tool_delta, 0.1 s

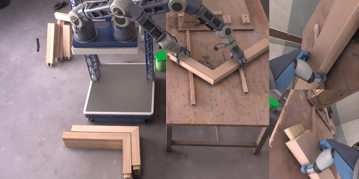R 203 1207 1301, 17 97 -18, 73 0 68, 58, tips 13 3 104, 18 73 106, 3 74 105, -10 73 102. L 529 1208 1247, 23 96 16, -57 0 82, 56, tips 13 -7 104, 18 -76 105, 3 -76 105, -11 -76 102. Camera 2042, -6 75 66, 100 8 0

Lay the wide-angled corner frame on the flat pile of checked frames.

R500500498500500500483t504548487i499474496m500485498r500494500 L500500499500500500484t504455485i499528497m500517498r500508500
